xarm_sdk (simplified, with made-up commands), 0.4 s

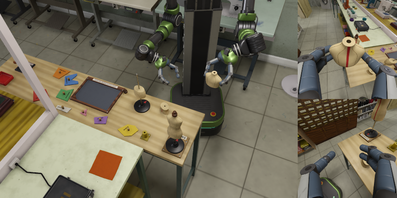R 464 -214 190, 69 52 -50, 61 -80 0, 59, tips 0 -39 145, 12 38 146, -12 37 146. L 681 -21 425, 66 -56 -50, -64 -77 1, 67, tips 0 42 145, 12 -44 147, -12 -41 146. Base. Camera 1535 -204 1338, -62 -9 -78, -5 100 -8
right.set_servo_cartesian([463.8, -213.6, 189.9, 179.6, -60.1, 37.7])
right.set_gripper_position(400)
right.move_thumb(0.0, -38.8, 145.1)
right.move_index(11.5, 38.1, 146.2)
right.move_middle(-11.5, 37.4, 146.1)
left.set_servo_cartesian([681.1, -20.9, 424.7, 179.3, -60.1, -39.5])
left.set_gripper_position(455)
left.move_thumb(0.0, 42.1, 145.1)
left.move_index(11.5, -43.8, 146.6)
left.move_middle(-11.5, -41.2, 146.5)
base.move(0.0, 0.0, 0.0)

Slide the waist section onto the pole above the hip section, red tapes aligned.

right.set_servo_cartesian([465.7, -209.4, 189.9, 179.4, -60.0, 37.8])
right.set_gripper_position(404)
right.move_thumb(0.0, -39.0, 145.1)
right.move_index(11.5, 38.4, 146.2)
right.move_middle(-11.5, 37.6, 146.1)
left.set_servo_cartesian([683.6, -15.6, 423.7, 179.1, -60.1, -39.3])
left.set_gripper_position(354)
left.move_thumb(0.0, 24.1, 142.4)
left.move_index(11.5, -28.5, 145.5)
left.move_middle(-11.5, -25.8, 144.5)
base.move(0.4, 0.8, 0.0)
